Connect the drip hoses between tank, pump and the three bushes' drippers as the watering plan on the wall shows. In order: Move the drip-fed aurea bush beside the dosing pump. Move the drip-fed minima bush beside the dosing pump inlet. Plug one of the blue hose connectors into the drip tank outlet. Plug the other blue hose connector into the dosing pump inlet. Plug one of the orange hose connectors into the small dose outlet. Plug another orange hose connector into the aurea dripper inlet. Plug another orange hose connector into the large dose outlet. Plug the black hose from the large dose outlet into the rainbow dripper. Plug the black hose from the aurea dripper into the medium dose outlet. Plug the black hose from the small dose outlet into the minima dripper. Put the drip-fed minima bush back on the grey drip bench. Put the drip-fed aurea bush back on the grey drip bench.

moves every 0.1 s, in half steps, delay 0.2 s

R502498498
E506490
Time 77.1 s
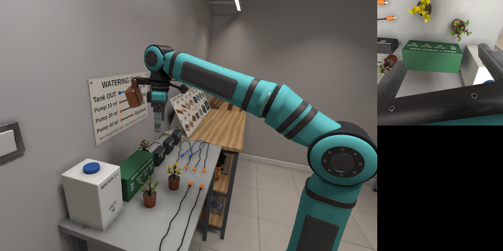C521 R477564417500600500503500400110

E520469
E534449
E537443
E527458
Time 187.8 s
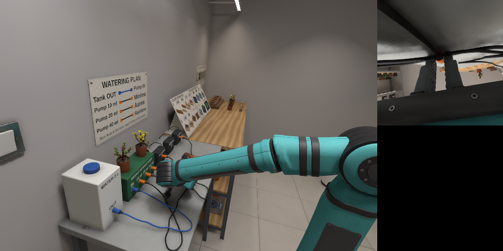C521 R512640434541564565415500553014

R496420537500450500500
R491444564501440502500
R486470585501436502500
R485490598501436502500
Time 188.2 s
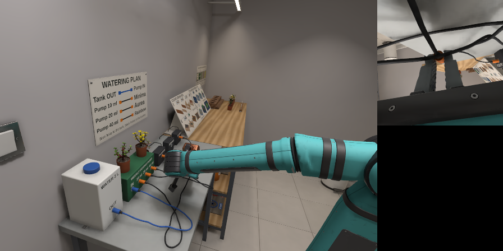C521 R511627439525565572405501532014

R482496601500434502500
R484498602502434502500
R484496598502436502500
R488496585502444502500
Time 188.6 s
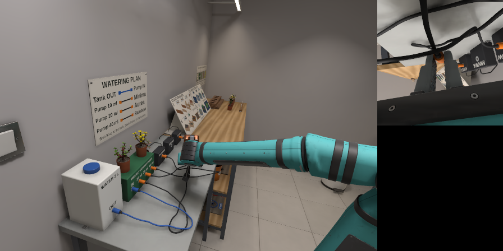C521 R508626456495566575400501493014

R490496572502454502500
R493496563501460503500
R493496555502466501500
R495496548502470501500
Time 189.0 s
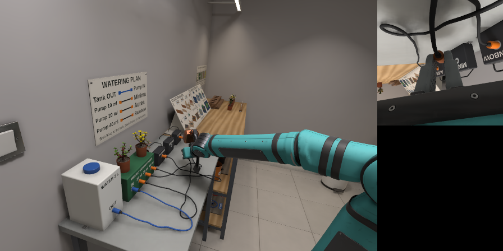C521 R505626471470565570408500461014

R495496545502472501500
R495496544502472501500
R494496546502470501500
R494496550502468501500
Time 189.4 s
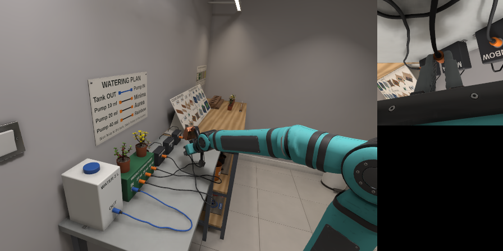C521 R504626480458565563417500444014

R493498555500464500500
R490496567500456500500
R486496575501448501500
R482498573501450504500
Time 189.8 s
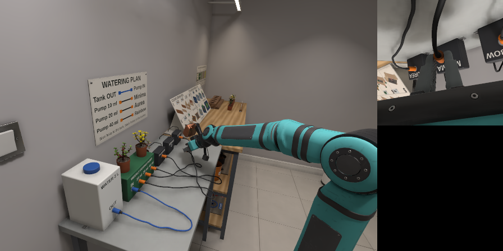C521 R503626489446565553430500429014

R479502561502454503500
R466508546501460502500
R453516535501466502500
R448522525501472502500
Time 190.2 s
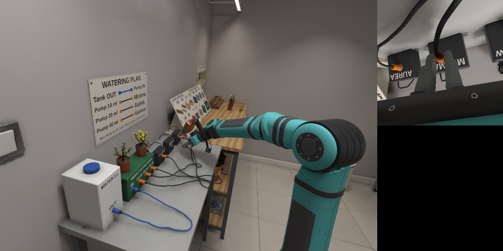C521 R499626502432564535454500411014

R453520517501478502500
R471512508501486502500
R488502502
hold
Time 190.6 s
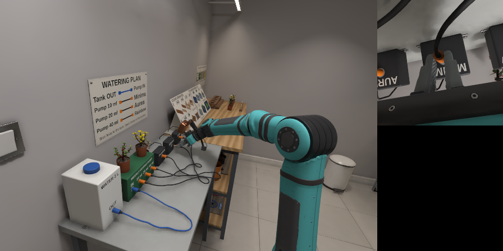C521 R490630507427564523470500405014

R501496498
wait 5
R500498500501500502500
R496498501
R492496502
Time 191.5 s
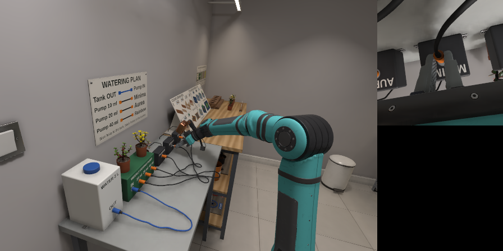C521 R489631507426564522471500404014

R490496501
R488496502
R486496502
R487496504
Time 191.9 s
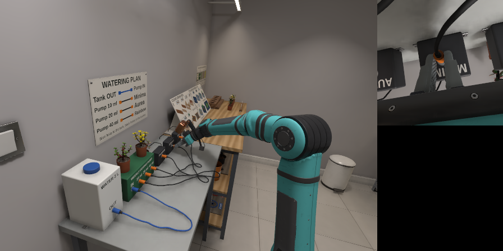C521 R487631507426563522471500404014

R483498505
R481498506
R481498506
R483498505
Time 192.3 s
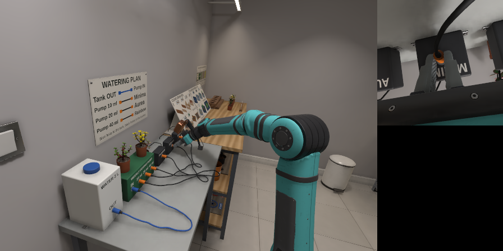C521 R486631508426564522472500404014

R488498503
R498498501
R504498499
hold
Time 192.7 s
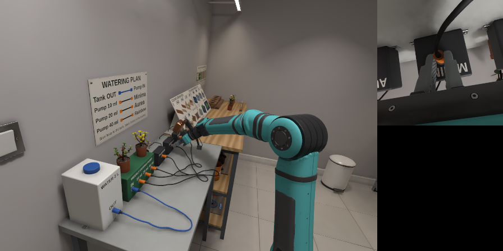C521 R484631508426564522472500404014

hold
R501498498501500502518
hold
hold
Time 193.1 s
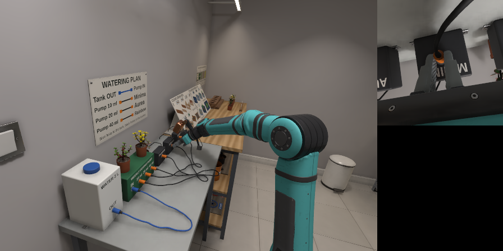C521 R484631508426563522471500404014

hold
R506492498
R521478492
R536458481500500500540
R550444452500500500540
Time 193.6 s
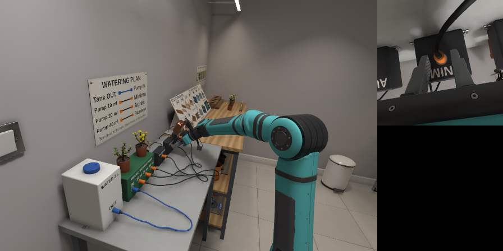C521 R485631508425563522471500404032

R556438421500500500540
R555444392499500498540
R551448378499500498530
R547452371
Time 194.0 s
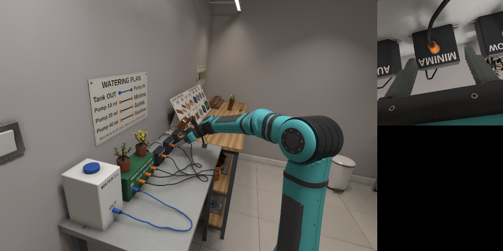C521 R492623501425563522471500404080

R547454371
R547454371
R549454370
R549454370499500498500
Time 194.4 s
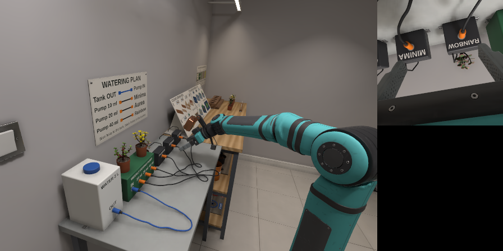C521 R501614479426563523471500404110

R549452370
R547454373
R548454370
R546454371
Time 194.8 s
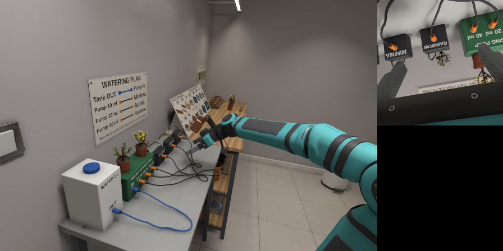C521 R509606456426563523471500404110

R548454370499498498500
R547454375
R545458380
R537462401
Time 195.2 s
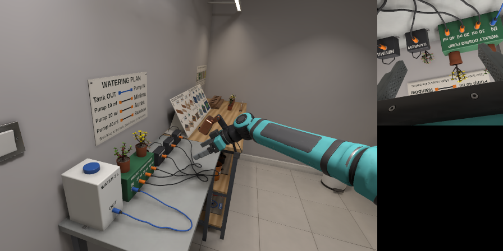C521 R517598433426564523471501404110

R530472424
R518484457
hold
hold
